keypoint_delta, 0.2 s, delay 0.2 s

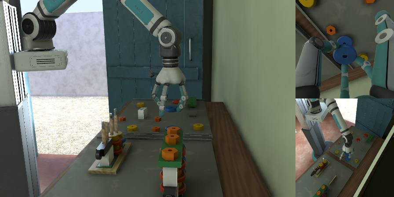R 80 254 992, 1 100 0, 99 0 -11, 52, tips 0 -34 146, 94 -30 143, 20 28 146, -20 27 146, -92 -30 144. Base. Camera 358, -1 22 98, 100 3 0

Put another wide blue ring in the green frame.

R433462437513500499484500501t500506498i496501502m496495498r504495498l503501501 B500500500
